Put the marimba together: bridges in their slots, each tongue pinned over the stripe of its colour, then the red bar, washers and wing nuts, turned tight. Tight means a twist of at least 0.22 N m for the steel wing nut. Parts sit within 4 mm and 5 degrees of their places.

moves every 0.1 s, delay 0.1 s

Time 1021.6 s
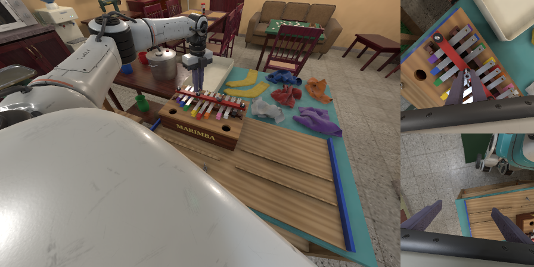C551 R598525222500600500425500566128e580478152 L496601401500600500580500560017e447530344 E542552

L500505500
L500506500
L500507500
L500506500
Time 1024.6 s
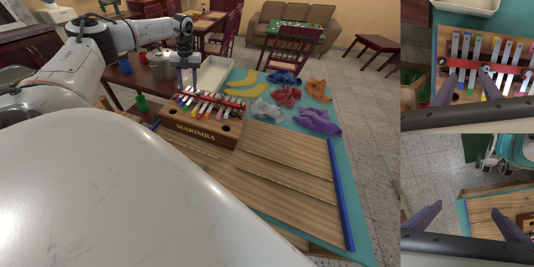C551 R598525222500600500425500566128e580478152 L483602402501600499599499489056e435530343 E542552

L523501514500497501500
L530501496501497500500
L521500478501498500500
L507500465501498500500
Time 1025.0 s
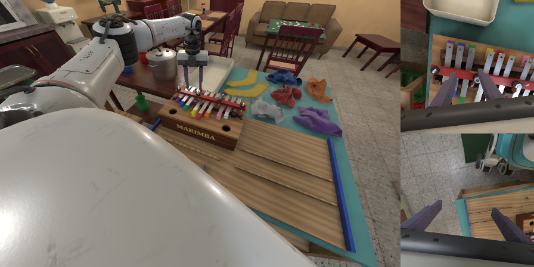C551 R598525222500600500425500566128e580478152 L492602405500600499600500493055e448531345 E542552

L489500468500498500500
L473500483499498500500
L473500504499497499500
L480501520499497500500
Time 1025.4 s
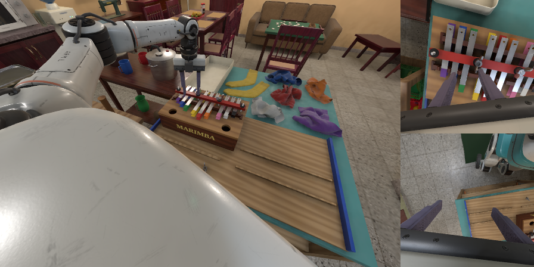C551 R598525222500600500425500566128e580478152 L486602395500600500600500497056e433530343 E542552

L494501528499497501500
L507501529500497501500
L520501517501498500500
L529500501501498500500
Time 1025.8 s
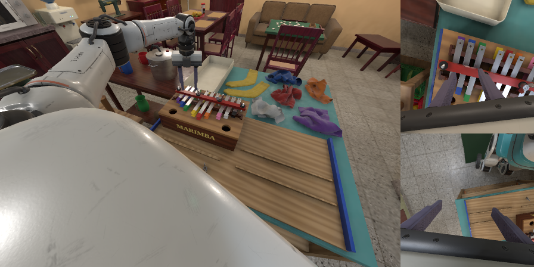C551 R598525222500600500425500566128e580478152 L485602406500600499600500501055e441531344 E542552

L524500482501497500500
L513500465e472492496
L492500466500498499500
L474500480499497500500
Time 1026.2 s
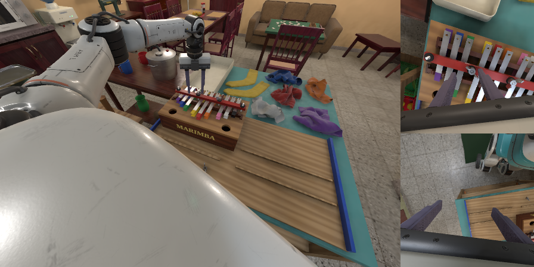C551 R598525222500600500425500566128e580478152 L492602396500600500600500504056e441530344 E542552

L472501501499497500500
L479501518499497500500
L491501527
L504500529500498501500
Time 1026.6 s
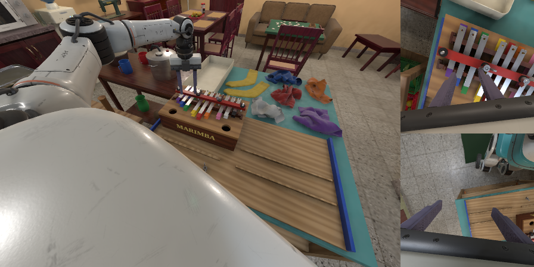C551 R598525222500600500425500566128e580478152 L483602399501600499600499508056e433530342 E542552

L518500519501497501500
L529500505501497500500
L526500484501497500500
L516501466501497500500
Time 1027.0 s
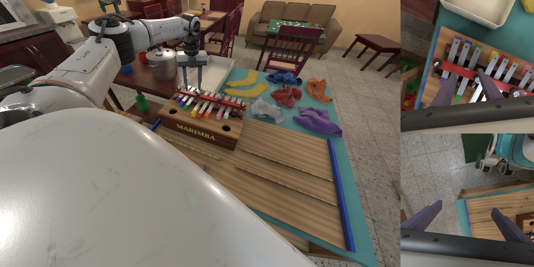C551 R598525222500600500425500566128e580478152 L491603404500600499599500512055e446531344 E542552

L495501466500498499500
L477500478499498499500
L473500498499497500500
L477501516499497500500
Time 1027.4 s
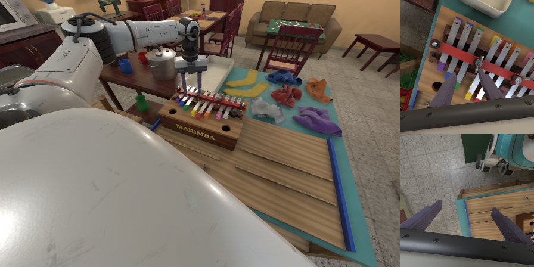C551 R598525222500600500425500566128e580478152 L488603393500600500599500516056e433530343 E542552

L488501527
L500501530500498501500
L516500521501497501500
L529500506501497500500
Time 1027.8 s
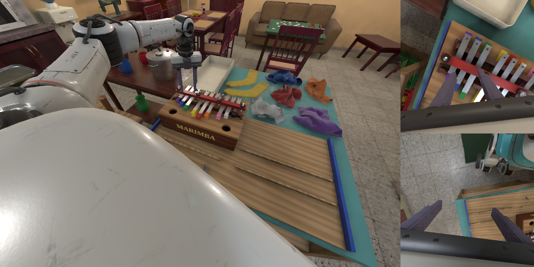C551 R598525222500600500425500566128e580478152 L484603404500600499598500519056e438531343 E542552

L526500490
L517500477501499500485
L512502484
L513505499
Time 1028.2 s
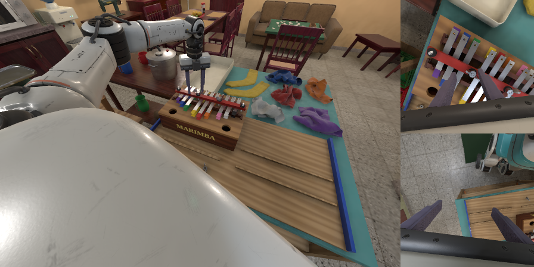C551 R598525222500600500425500566128e580478152 L494603399500600500598500522056e442531344 E542552

L510505506
L504503504
hold
hold
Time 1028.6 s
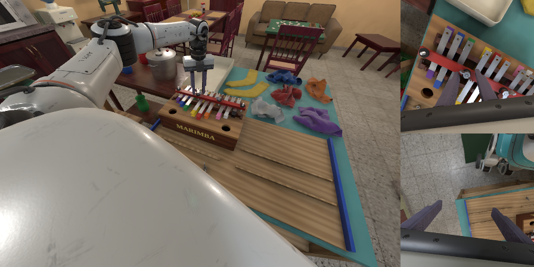C551 R598525222500600500425500566128e580478152 L497605400500600500598500522040e447532345 E542552

hold
hold
L500500500500500500460
hold
hold
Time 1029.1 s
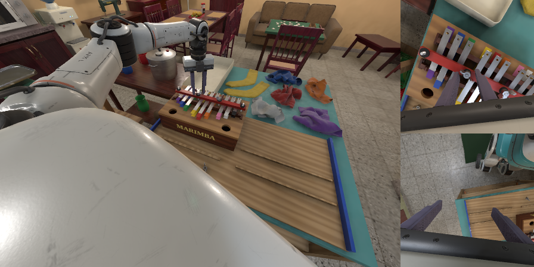C551 R598525222500600500425500566128e580478152 L497605400500600500598500522040e446532345 E542552

hold
hold
hold
L501500500500506500500e500496499
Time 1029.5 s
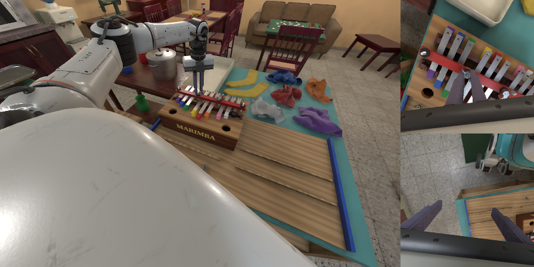C551 R598525222500600500425500566128e580478152 L496605400500600500598500522016e446532345 E542552

L501500500500521500500
L501500500500534500500
L501500500500538500500
L501500500500539500500
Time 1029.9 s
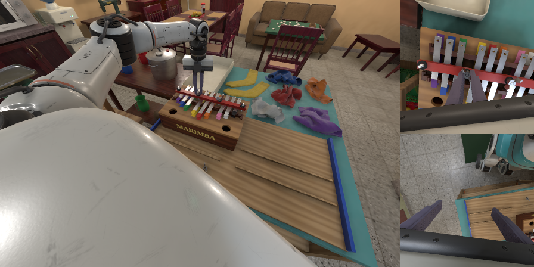C551 R598525222500600500425500566128e580478152 L496605400500600500599500486016e447531345 E542552

L501500500500539500500
L501500500500539500500
L501500500500539500500
L501500500500540500500
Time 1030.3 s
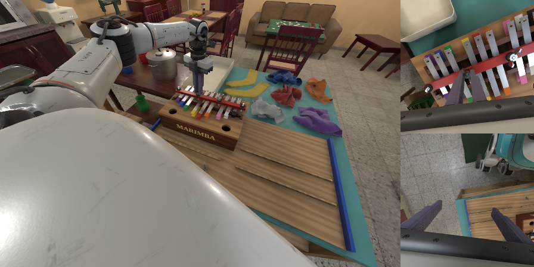C551 R598525222500600500425500566128e580478152 L496605400500600500576500435016e446532345 E542552

L501500500499540500500
L501500500499534500500
L501500500500520499500
hold
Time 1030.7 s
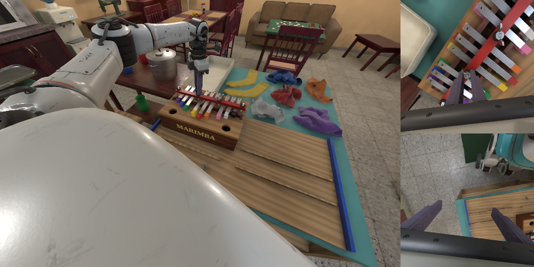C551 R598525222500600500425500566128e580478152 L496605400500600500536500407016e447532345 E542552

L500500500500500500500
L500500500500499500500
hold
hold
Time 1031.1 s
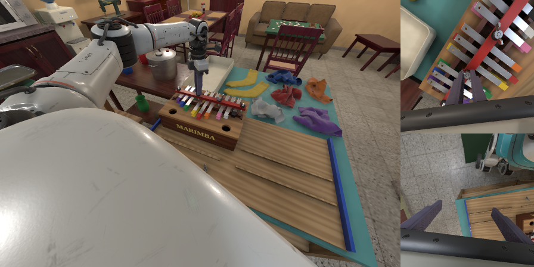C551 R598525222500600500425500566128e580478152 L496605400500600500536500407016e446532345 E542552

hold
L500500500500505500500
L500500500500509500500
hold
L500500500500506500500
hold
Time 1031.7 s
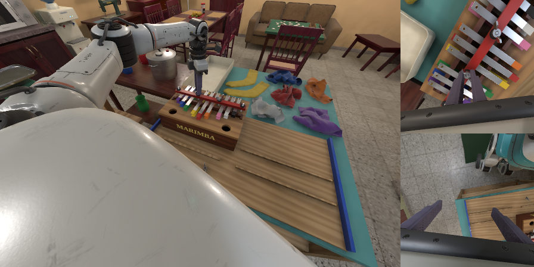C551 R598525222500600500425500566128e580478152 L496605400500600500532500405016e446532345 E542552

hold
L500500500500503500514
hold
hold
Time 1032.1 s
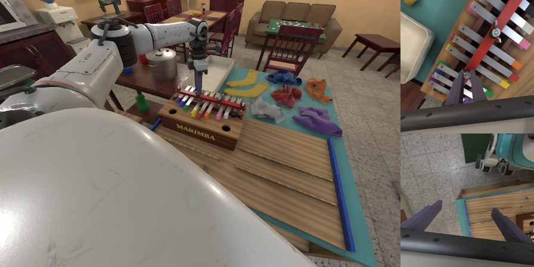C551 R598525222500600500425500566128e580478152 L496605400500600500530500405016e446532345 E542552

hold
hold
hold
L499490499500500500500
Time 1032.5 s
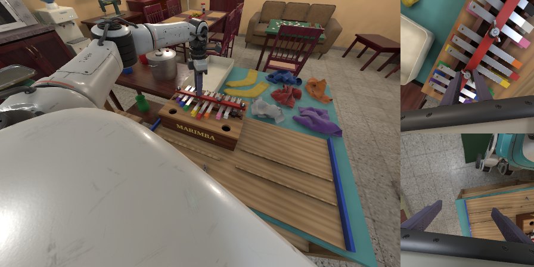C551 R598525222500600500425500566128e580478152 L496605400500600500528500404030e446532345 E542552

L496480496500497500504
L486479486500485500500
L475485475500473500500
L470491469500467500500
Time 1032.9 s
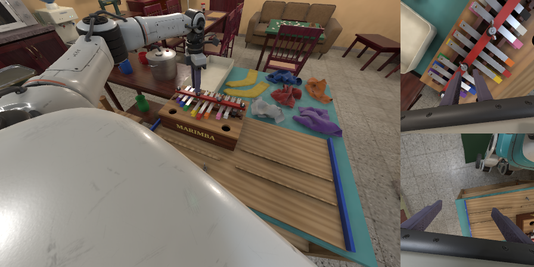C551 R598525222500600500425500566128e580478152 L492598396500600500543500410030e441530344 E542552

L470496467499466500500
L470501467499466500500
L470505468499465500500
L471510470499465500500
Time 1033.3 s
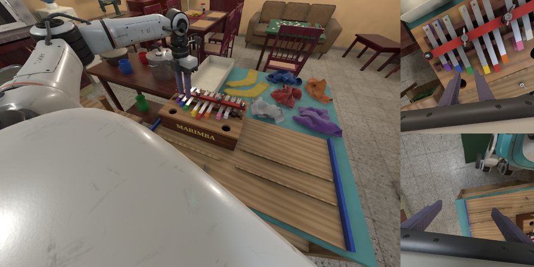C551 R598525222500600500425500566128e580478152 L479597382500600501582500443034e420530338 E542552

L472515470499466500500
L472520470499466500500
L472523471499466500500
L473524471499466500500
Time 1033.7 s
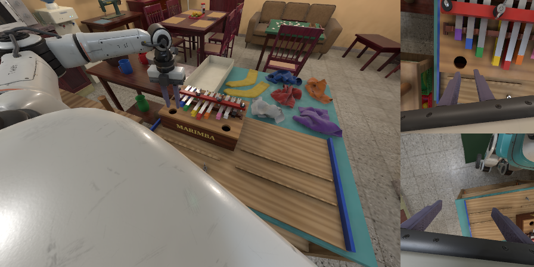C551 R598525222500600500425500566128e580478152 L467604369500600501600500492034e405533329 E542552

L473524471499465500500
L473524471500465500500
L473524471500466500500e476505471
L472523471499466500500e478506470
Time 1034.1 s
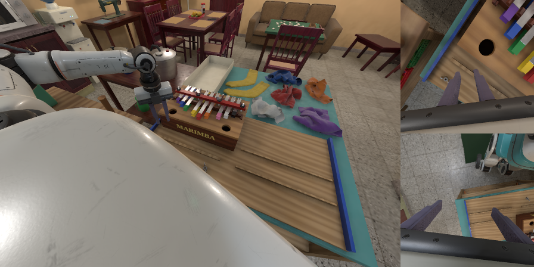C551 R598525222500600500425500566128e580478152 L455614356500600501590500543034e392536318 E542552

L473523472499466500500e480505470
L474524472500466500500e482502470
L475525473500468500500e485502471
L480522479499475500500
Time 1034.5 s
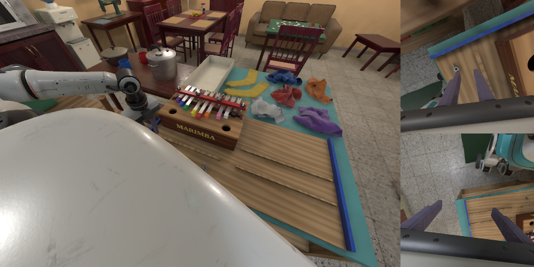C551 R598525222500600500425500566128e580478152 L443625343500600501557499582034e383538304 E542552

L487516486499483500500
L493509493500491500500
hold
L500500500
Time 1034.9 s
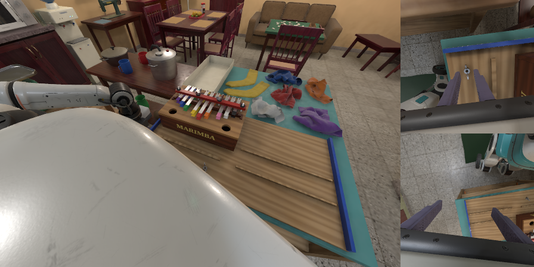C551 R598525222500600500425500566128e580478152 L438631338500600500537499593034e380538297 E542552

L500500500
L500502500
L501511499
L502521498500499500500
L502525499
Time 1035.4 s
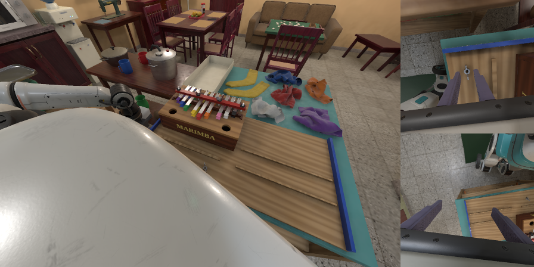C551 R598525222500600500425500566128e580478152 L438633337500600500537500593034e380538298 E542552

L501523500
L500514500
hold
hold
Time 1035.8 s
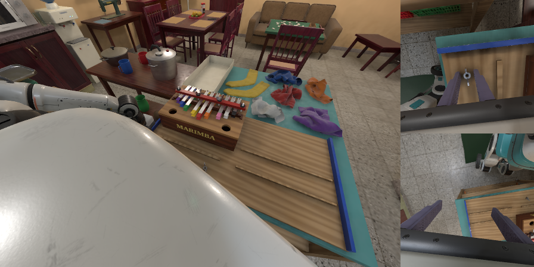C551 R598525222500600500425500566128e580478152 L438642337500600500537500593034e383537303 E542552

L500499500500500500466
L500500500
hold
hold
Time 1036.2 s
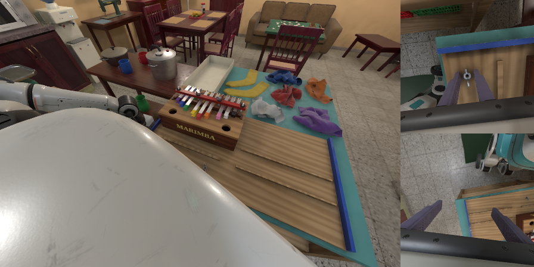C551 R598525222500600500425500566128e580478152 L438642337500600500537500593034e383537303 E542552

hold
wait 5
L501500500
hold
hold
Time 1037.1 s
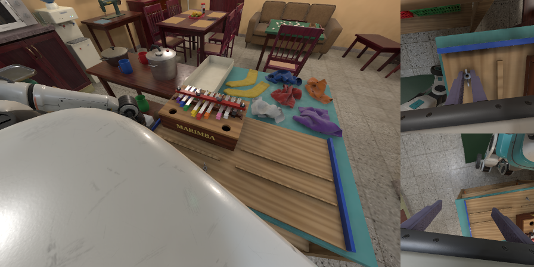C551 R598525222500600500425500566128e580478152 L438642337500600500537500593017e383537303 E542552

hold
L501488502500499500500
L503477506
L508470519500496500500e502503503
L513467533500493500500e509505515
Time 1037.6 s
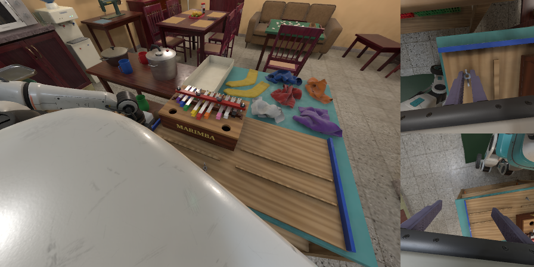C551 R598525222500600500425500566128e580478152 L439637338500600500536499593017e382537302 E542552

L516465539499492500500e514504523
L517465539500492501500
L517466539501491501500
L516466540500491500500
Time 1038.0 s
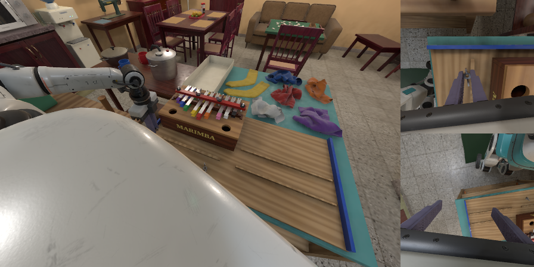C551 R598525222500600500425500566128e580478152 L446622354500600500525500597017e387538310 E542552

L517468542500492500500
L518472543501492500500
L519476546501491500500
L520480548501491500500
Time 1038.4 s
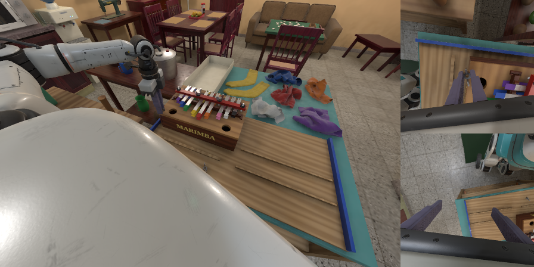C551 R598525222500600500425500566128e580478152 L453608372500600499512501599017e397535323 E542552

L521486549501492500500
L520490550501492500500e545489527
L519493549501492501500
L518494547502492501500
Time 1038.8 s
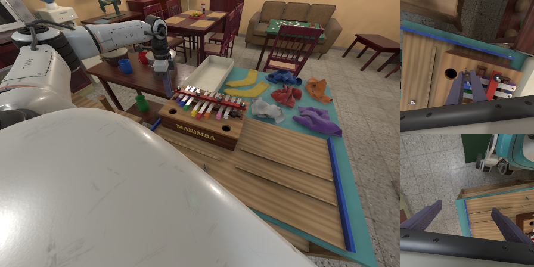C551 R598525222500600500425500566128e580478152 L462601394501600499499501600017e415531336 E542552

L515500538502494500500
L510505528501496500500
L504506516
L501503506501499501500
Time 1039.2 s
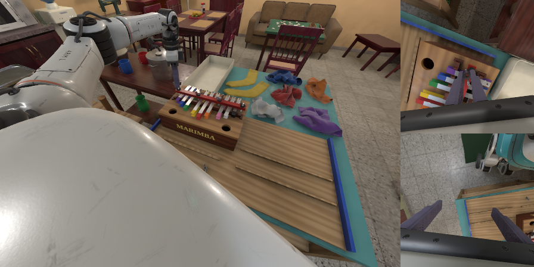C551 R598525222500600500425500566128e580478152 L469600410500600499489501599017e436530343 E542552

hold
hold
hold
hold
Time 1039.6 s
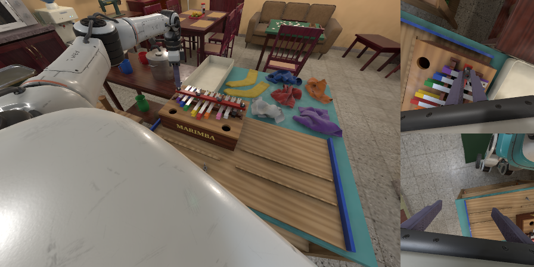C551 R598525222500600500425500566128e580478152 L469601412500600500488500599017e438530344 E542552

L499502500
L499504500
L500506500
L500506500
L500506500
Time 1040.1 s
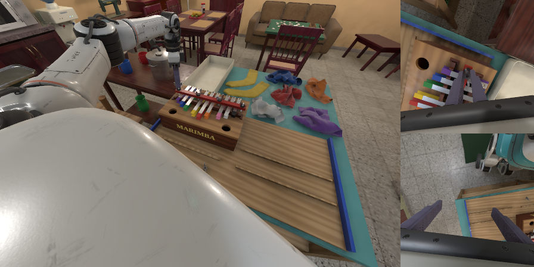C551 R598525222500600500425500566128e580478152 L469603412500600500488500599017e438531344 E542552

L500506500
hold
hold
hold
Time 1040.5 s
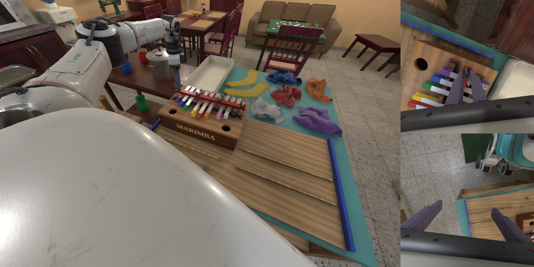C551 R598525222500600500425500566128e580478152 L469604412500600500488500599017e438532344 E542552

L500502500500523500500
L500502500500545500500
L500502500500552500500
L500502500500549500539
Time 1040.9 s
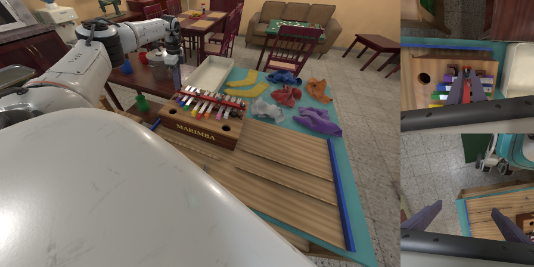C551 R598525222500600500425500566128e580478152 L469604412500600500531500595017e438532344 E542552

L500502500500531500500
hold
L500502500500502500500
hold
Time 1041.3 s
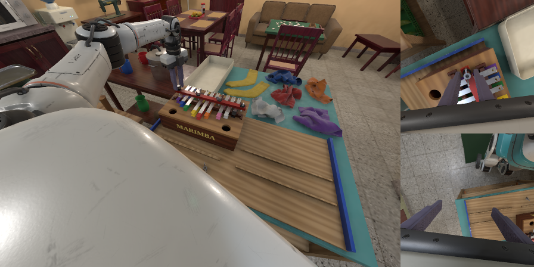C551 R598525222500600500425500566128e580478152 L469605412500600500563500577044e438533344 E542552

hold
hold
hold
L491493505
L483487508
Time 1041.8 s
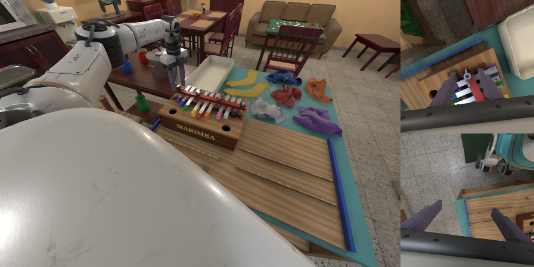C551 R598525222500600500425500566128e580478152 L469605412500600500564500577056e438533344 E542552

L485490502
L493497493
L510500483500499500500
L523500475500498500500
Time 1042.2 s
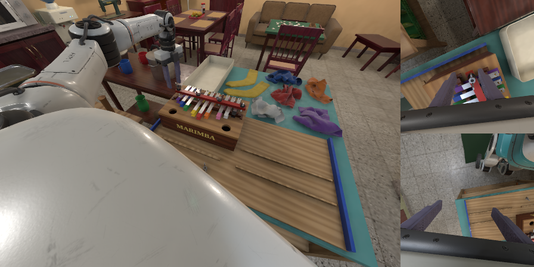C551 R598525222500600500425500566128e580478152 L464601412500600500564500577056e435531343 E542552

L513500471500498500500
L494500472499497500500e469497489
L479501485499497499500e474497490
L472501499499498500500
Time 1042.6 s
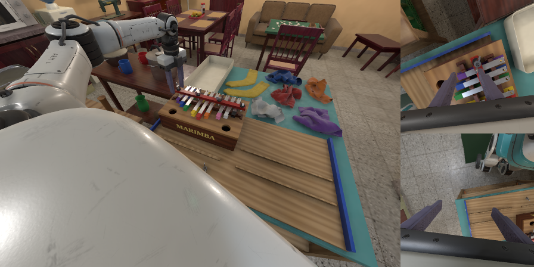C551 R598525222500600500425500566128e580478152 L468602401500600501561499579056e424531340 E542552

L474501514499497501500
L481500524499497501500
L499501526500497500500
L519500522500497500500
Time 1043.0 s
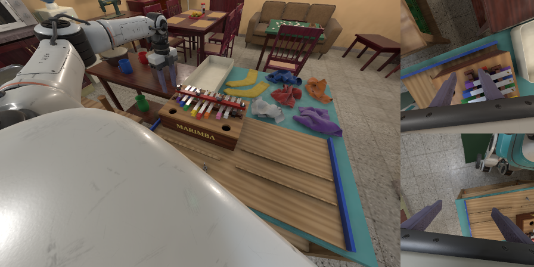C551 R598524222500600500425500566128e580477152 L458601405500600500558500581056e423530339 E542552

L532501505
L535501486501498500500
L519500472501497500500
L496499470
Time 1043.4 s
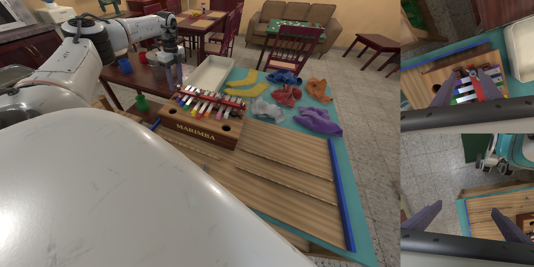C551 R598524222500600500425500566128e580477152 L469602407500600499555500584056e432530342 E542552

L480500482500498500500
L472501496499497500500
L473501511499497500500
L479501522499497500500
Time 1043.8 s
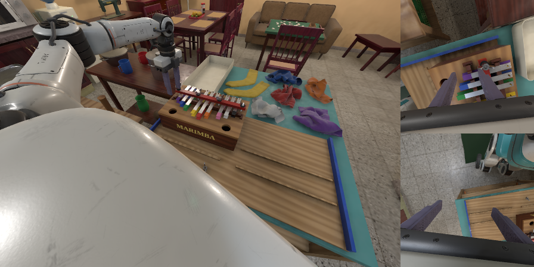C551 R598524222500600500425500566128e580478152 L464601400500600501552499586056e420530338 E542552

L498501526500497500500
L517501524
L532500507501498500500
L536500488501497500500
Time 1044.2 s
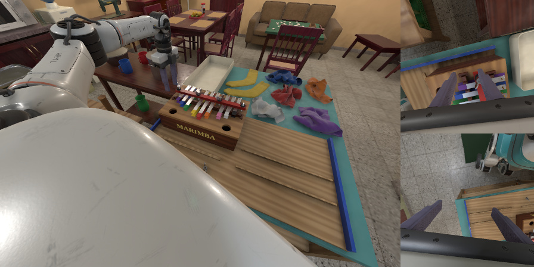C551 R598524222500600500425500566128e580478152 L462602409500600500549500587055e430531342 E542552

L522499474500497500500
L501499470500498500500
L482500480500498499500
L473501494499498500500
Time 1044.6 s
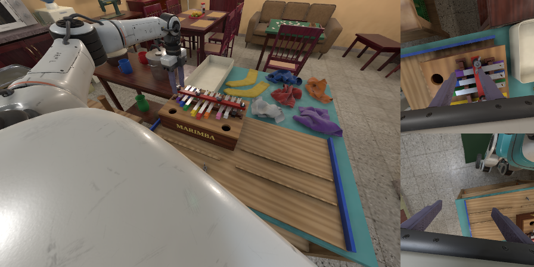C551 R598524222500600500425500566128e580477152 L470602401500600501545500589056e426530340 E542552

L472501509499497500500e493498497
L477501519
L495501526500497500500
L514501525500497500500
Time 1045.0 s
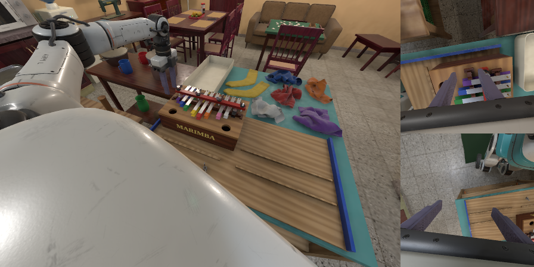C551 R598525222500600500425500566128e580478152 L460602403500600500542500591056e421530339 E542552

L530501510500497501500
L537500492501497501500
L525500476501498500500
L503499469500498499500
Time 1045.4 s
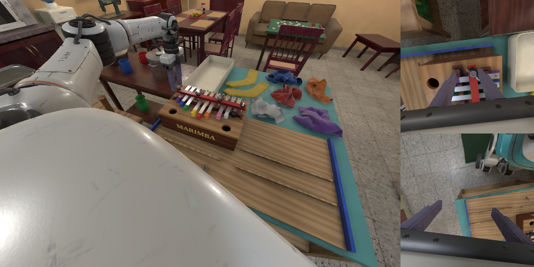C551 R598525222500600500425500566128e580478151 L470603407499600500537501593056e433530342 E542552

L484500478500498499500
L473500492499498500500
L472501507499497500500
L476501517499497500500
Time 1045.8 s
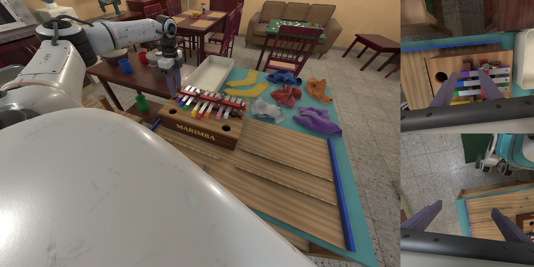C551 R598525222500600500425500566128e580478152 L466602399500600501535499594056e421531339 E542552

L492501525500497500500
L512500527500498500500
L524500514
L528501501501499501485
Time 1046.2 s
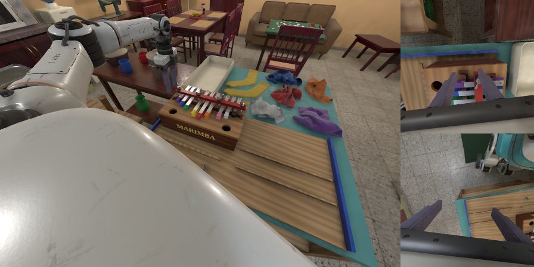C551 R598525222500600500425500566128e580478152 L463603408500600499531501595055e429531342 E542552

L518503503501500500500
L506505511
L499505510
hold
